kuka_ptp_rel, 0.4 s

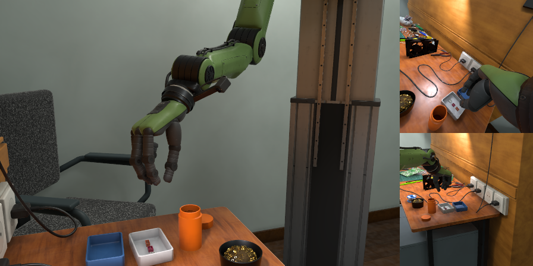R joints 14 6 68 -38 24, 596 -216 131, 17 13 -98, 94 -33 12, 16, tips 15 31 124, 23 62 125, 6 62 125, -10 40 66. Torso joints 896. Camera 1073 99 323, -88 -44 -20, -45 90 0

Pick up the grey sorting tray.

PTP_REL {A1 -0.13, A2 -0.07, A3 0.08, A4 0.08, A5 -0.03}
GRIP(15.6)
SET_torso({t1 -29.9})
